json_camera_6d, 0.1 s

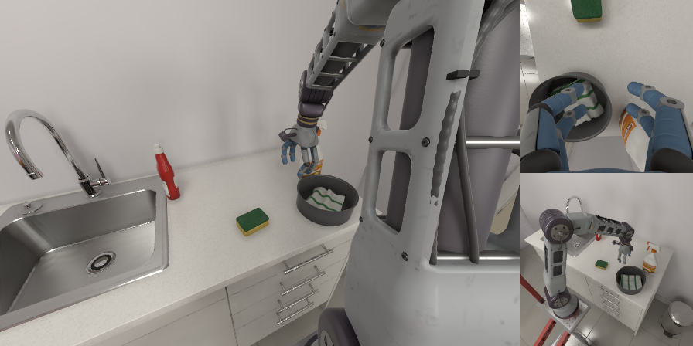R 126 -26 638, -8 79 60, -51 -55 66, 62, tips 19 -39 147, 18 39 147, -18 39 147, -18 -39 146. Camera 488, 0 -84 -55
{"arm": {"position": [0.126, -0.026, 0.638], "rotation": [-0.858, 0.257, -0.444, -0.507, -0.553, 0.661], "gripper": 0.062, "thumb": [0.019, -0.039, 0.147], "index": [0.018, 0.039, 0.147], "middle": [-0.018, 0.039, 0.147], "ring": [-0.018, -0.039, 0.146]}}

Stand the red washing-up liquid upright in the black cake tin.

{"arm": {"position": [0.072, -0.039, 0.633], "rotation": [-0.921, 0.172, -0.350, -0.381, -0.587, 0.714], "gripper": 0.065, "thumb": [0.019, -0.041, 0.147], "index": [0.018, 0.040, 0.147], "middle": [-0.018, 0.040, 0.146], "ring": [-0.018, -0.041, 0.146]}}
